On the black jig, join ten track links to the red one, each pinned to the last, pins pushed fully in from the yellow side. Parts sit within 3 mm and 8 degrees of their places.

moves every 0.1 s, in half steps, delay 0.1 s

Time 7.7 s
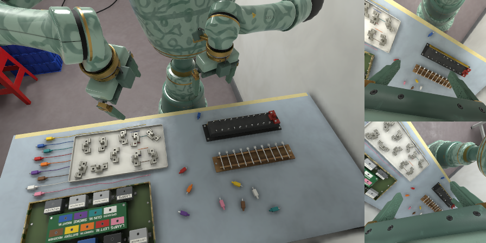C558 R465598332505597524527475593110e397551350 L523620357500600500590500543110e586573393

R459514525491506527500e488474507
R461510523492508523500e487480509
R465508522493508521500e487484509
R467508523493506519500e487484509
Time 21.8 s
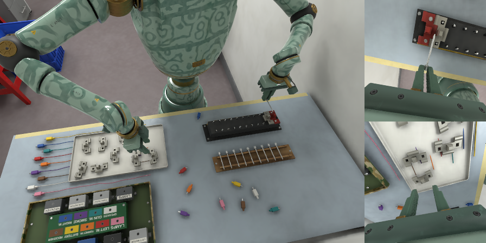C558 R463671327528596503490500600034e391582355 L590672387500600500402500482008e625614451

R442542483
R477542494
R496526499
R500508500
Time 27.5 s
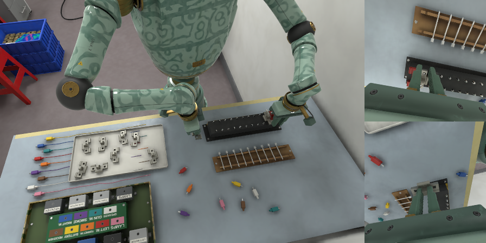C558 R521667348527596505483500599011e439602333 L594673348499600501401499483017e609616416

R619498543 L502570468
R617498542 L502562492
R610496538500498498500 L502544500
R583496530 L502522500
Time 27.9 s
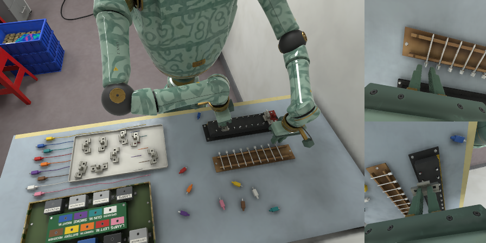C558 R547667357527596505482500598011e466606335 L595686340499600501401499483017e602618411

R555498520 L498506500
R528500511 L498500501
hold
hold
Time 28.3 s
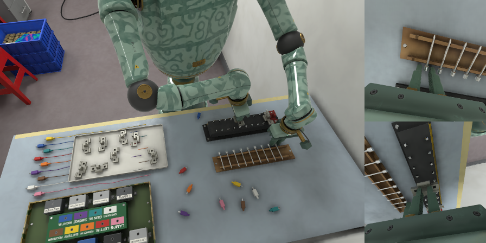C558 R558666361527596506481500598011e473606338 L595688340500600500401500483017e602619411

hold
hold
hold
R498498500
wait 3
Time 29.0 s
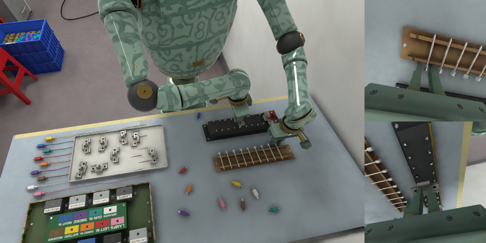C558 R558666361528596506481500598011e473606337 L595688340500600500401500483017e602619411

L500498500500498500483
hold
hold
hold
L500490502
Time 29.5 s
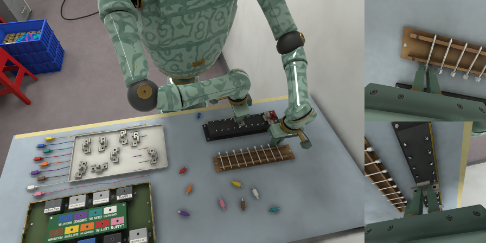C558 R558666361528596506481500598011e473606337 L595688340500600500402500483008e602619411

L500474502
L512456503
L532440510
R509500504 L559440519
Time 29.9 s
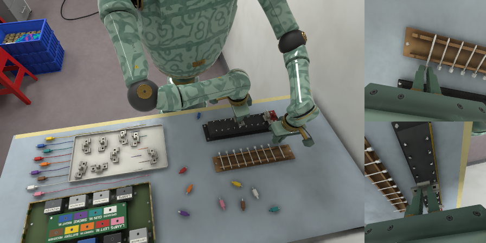C558 R558666361528596506481500598011e473606337 L597681341500600500402500483008e607616413

R531500508 L584454526
R559500513 L584470526
R586498520498498500500 L565482521
R597502523 L538488512
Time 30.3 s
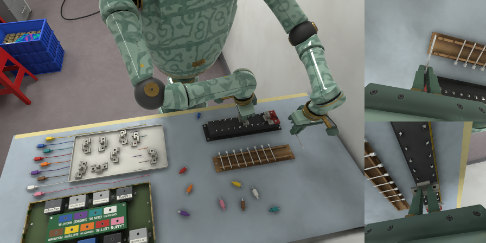C558 R567667363527596506481499598011e485606342 L613672346499600500402499483008e615612419

R595506522 L513494505
R576514519
R545524511
R519522505
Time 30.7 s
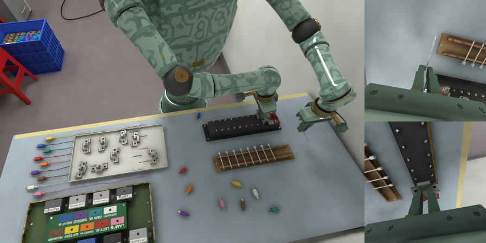C558 R585670367527596506480500598011e500605353 L617671347500600500402500483008e616611419

R506510501
L500498500
hold
hold
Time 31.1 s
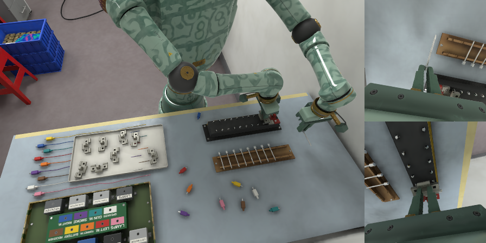C558 R587672368528596505480500598011e501606355 L617671347500600500402500483008e616611419

hold
R498506501
R498512501
R498512500
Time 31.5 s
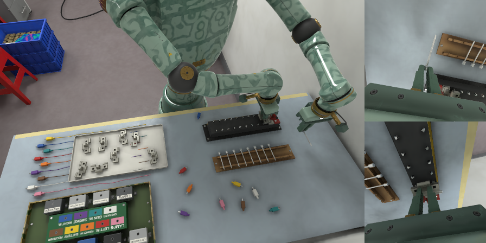C558 R586673368528596505480500598011e501607355 L617671347500600500402500483008e616611419

R500512500
R500512502
R500510502
R500506500
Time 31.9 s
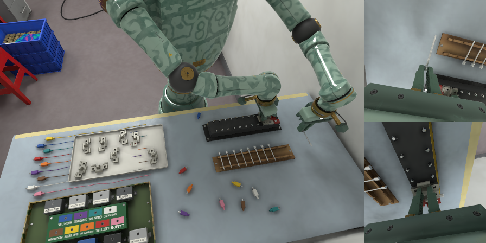C558 R587676368528596505480500598011e501608356 L617671347500600500402500483008e616611419

hold
hold
R500500502500500500523
hold
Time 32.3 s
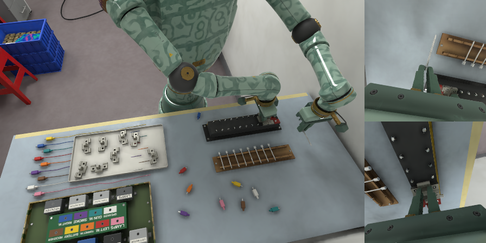C558 R587676368527596506480500598025e501608356 L617671347500600500402500483008e616611419

hold
R498500500
R496488499
R490466498
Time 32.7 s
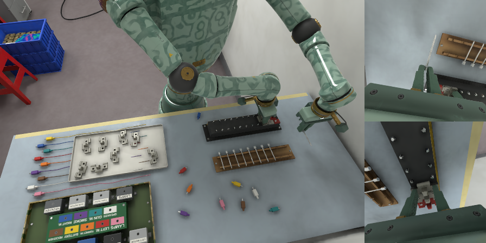C558 R586676368528596506480500598034e501608356 L617671347500600500402500483008e616611419

R467456492 L491500510
R430464482 L479500526
R401478475e409502436 L462500544
R386490471500500502500e395506442 L447500563
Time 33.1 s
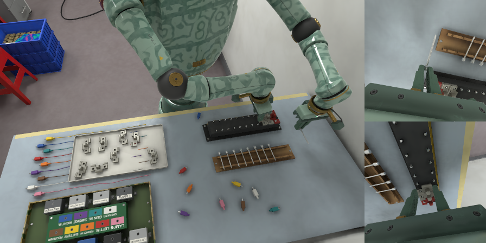C558 R573668364528596505480501598034e487606344 L612671352500600500402500482008e618613425

R381498472501500504500e393504452 L435502578500502500500e516518566
R379502473501500504500 L428502587e514516566
R379502471501502504500 L428502589502500500500
R377502471500502506500 L426502588
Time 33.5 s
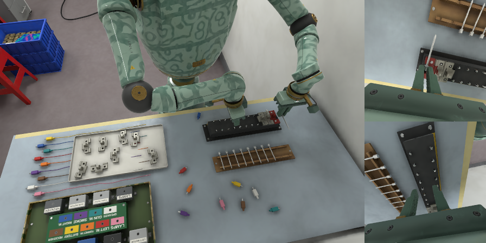C558 R547668358526596505481500598034e463606335 L597672370500600499401500483008e621616439

R377502471 L430504587
R378502469499500506500 L436510591502500500500
R377502471499502506500 L450520582
R377502471500502506500 L472532563
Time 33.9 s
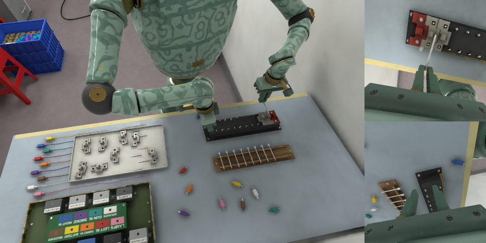C558 R524668352524597504481501598034e445603333 L585673387500600499401500483008e623616448

R377502471 L488536538
R378502469501500504500 L497534514
R378502469499502506500 L500522502
R379502471499502506500 L500508500
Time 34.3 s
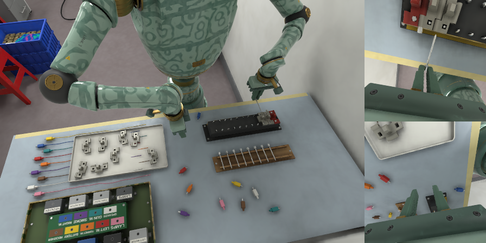C558 R494668344520598503483500599034e414594339 L582681394500600500401500483008e621619455

R379500473500500506500
R381500472
R381500472501502504500
R379500471499502506500 L500500500
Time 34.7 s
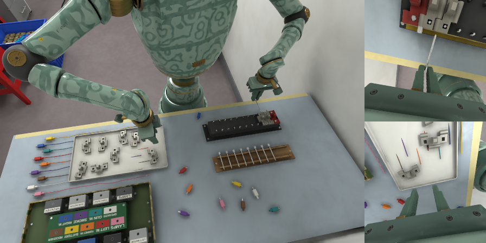C558 R468669338517598503483500599034e395584351 L582681394500600500401500483008e621619455

R379500471499502504500
R381500474501502504500
R387508473
R399526476499500504500
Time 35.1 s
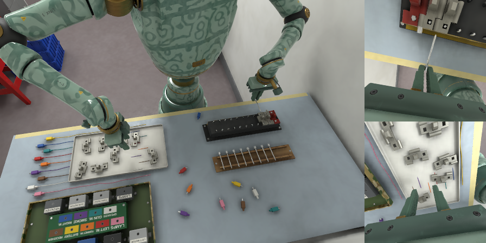C558 R443670331515599503485500599034e385575363 L582681394500600500401500483008e621619455

R426540483
R461546490
R488536499
R498516500
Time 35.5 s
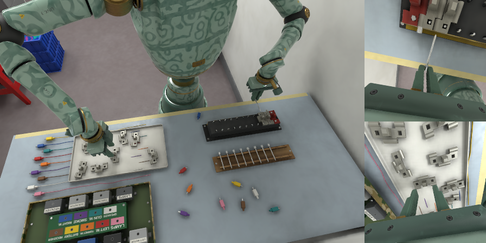C558 R432679328514599502484500599034e384575363 L582681394500600500401500483008e621619455

hold
hold
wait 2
R502498500
hold
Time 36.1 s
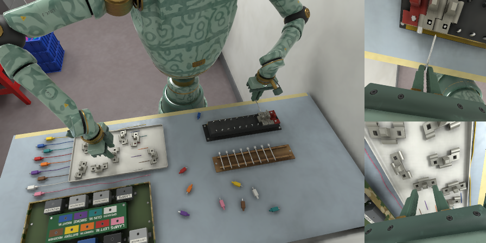C558 R433679328514599502485500599034e385576363 L582681394500600500401500483008e621619455

hold
hold
R502516500500498500500 L500498500500498500500
R504532501 L500498498500496500500
R502534500 L501498494
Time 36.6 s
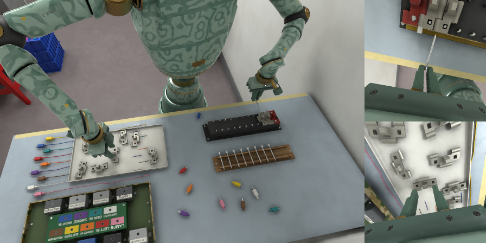C558 R433681328514599502484500599034e386578361 L582681394500600500402500482008e621619455

R500526500 L501500494e494506499
R498514501 L502500492
R500504502 L502500492
R500500500
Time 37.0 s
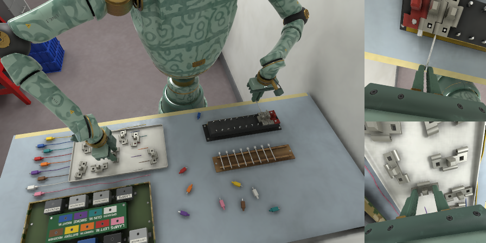C558 R433686328514599503484500599034e387580360 L583681392500600500402500481008e620619454

hold
hold
hold
hold
R500498500500500500466 L502498484
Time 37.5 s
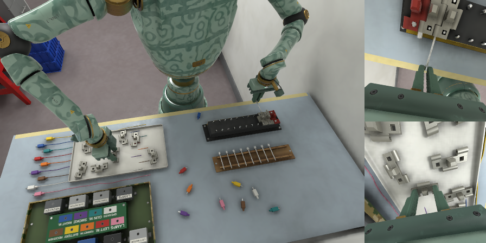C558 R433686328514599502484500599034e387580360 L583681392500600500402500481008e620620454

L506498468
R500500500 L506498460
L507500458
L507500458
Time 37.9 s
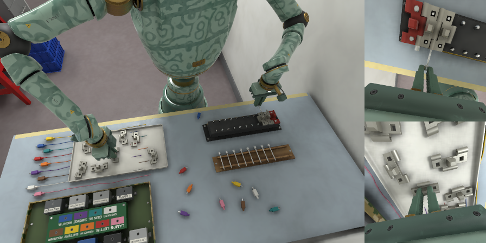C558 R433686328514599502484500599011e387580360 L584681384500600500402500481008e619621447

L506498460
L505498472
L503498482
hold
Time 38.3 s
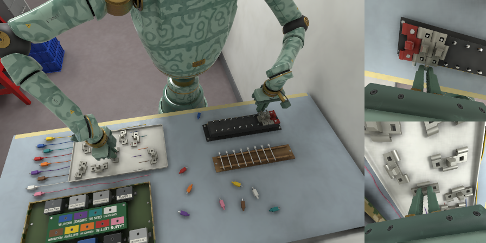C558 R433686328514599502484500599011e387580360 L585681377500600500402500481008e617621442

hold
L500500500
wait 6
R498478501 L500498500500500500510
R501450502 L500498500500500500509
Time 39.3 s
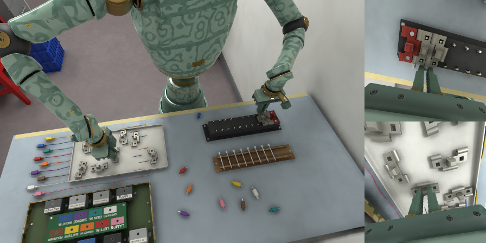C558 R433684328514599502484500599011e386579361 L585681377500600500402500481012e617621442

R514422503
R531410508
R568432517
R603466526 L500496500
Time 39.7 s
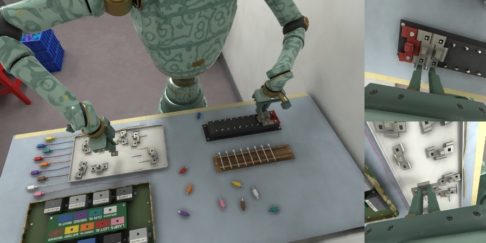C558 R440668331513599502483500599011e384573364 L585681377500600500402500481017e617621442

R619490528500498500500 L500478502
R623498529e551544437 L500458498
R622500531500498498500e563542431 L503454466
R622498531 L504460427
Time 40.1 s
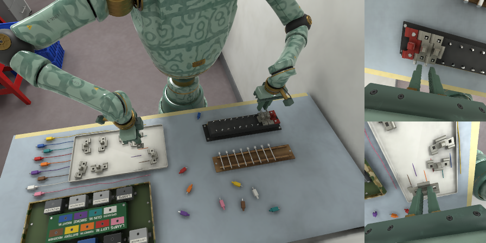C558 R467667337513599502482500598011e395583351 L586674374500600500402500481017e619619438

R620500531 L506476396
R622500531 L505494382500502500500e452500405
R622498531 L506514380e437504406
R622498531498498500500 L505532390498502500500
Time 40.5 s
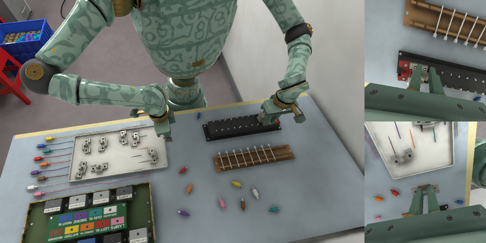C558 R493667344513599503482499598011e416593338 L587672349500600501402500482017e609618418

R620498531 L504556429
R620498533500498498500 L502570468
R620498533500498498500 L501562490
R620498533 L500542498
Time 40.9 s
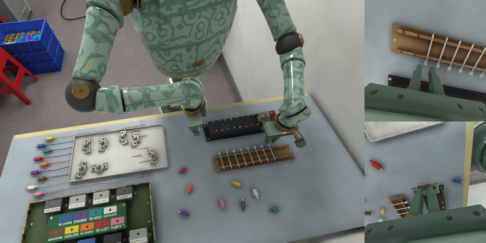C558 R519667351513599503480500598011e443600332 L587685339500600501402500483017e599619409

R616498530 L501522502
R607496527
R583496523
R556498516
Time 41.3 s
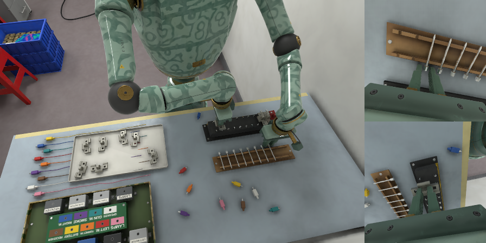C558 R542667357513599503480500598011e466603334 L588688339500600500401500483017e599620410

R527498507
hold
hold
hold
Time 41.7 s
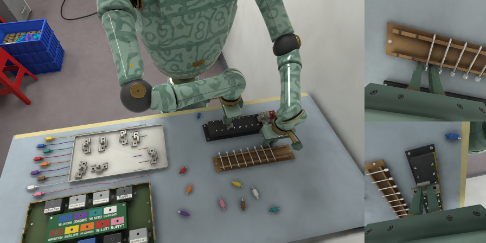C558 R545667358514599503480500598011e469603335 L587688339500600500401500483017e599620410

L500500500500500500483
hold
hold
hold
L498496501
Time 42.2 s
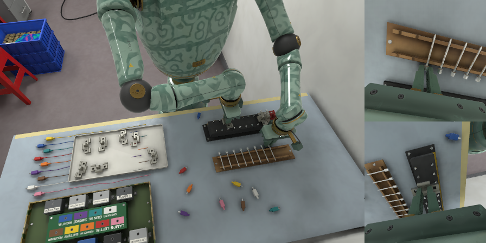C558 R545667358514599503480500598011e469603335 L588688339500600500401500483008e599620410

L498484501
L501470502
L517450506
R503500503 L533440515
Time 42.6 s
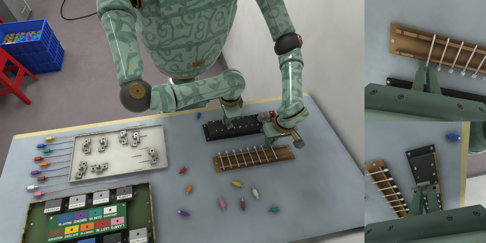C558 R545667358514599503480500598011e469603335 L589681340501600499401501483008e602619411

R525500506 L563450528
R552500513 L587468541
R586498520 L592478542
R607498525 L583482538
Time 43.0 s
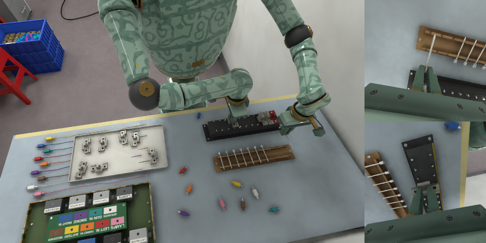C558 R556667361513599503480499598011e480603338 L605673347500600500401500483008e613615419

R615502527 L564484531
R607508525 L544490522
R574518517 L520494509
R539526510
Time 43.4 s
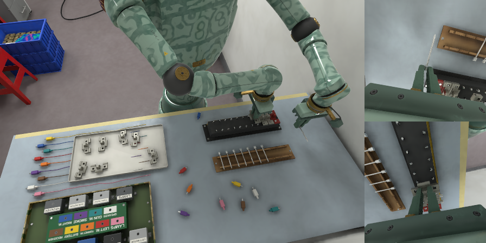C558 R578670366513599503480499598011e500602351 L616671352500600500401500483008e617613424

R514520503 L498498500
hold
L500500502
hold
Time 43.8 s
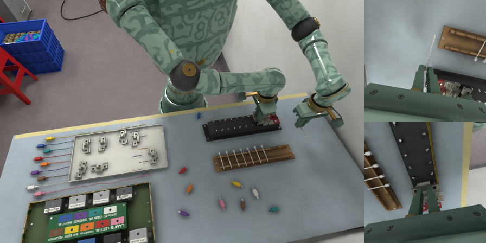C558 R580672366514599503480500598011e502604354 L616671352500600500401500483008e617613424

hold
hold
R500506500
R500512502
R500514502500498500500
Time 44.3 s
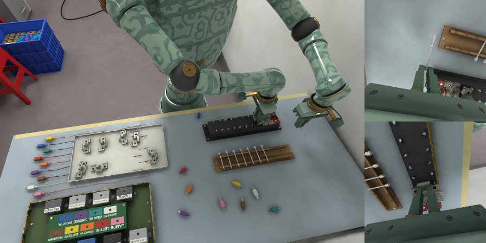C558 R580673366513599503480500598011e502604355 L616671352500600500401500483008e617613424

R498514500
R498512500
R498510500
R500506500
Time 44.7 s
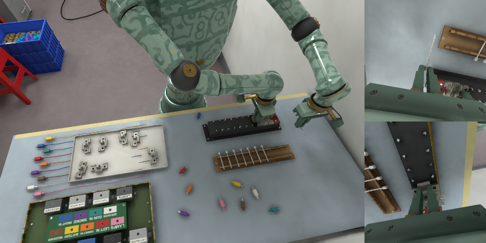C558 R580676366513599503479500598011e502606356 L616671352500600500401500483008e617613424

hold
hold
R500500500500500500523
hold
